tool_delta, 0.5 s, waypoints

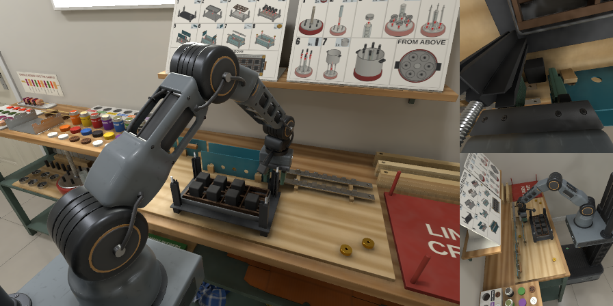R 133 501 665, 0 100 0, -94 0 35, 43. Base. Camera 560, -1 52 85, 100 3 0

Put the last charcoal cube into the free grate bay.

R500500508500500500500 B500500500
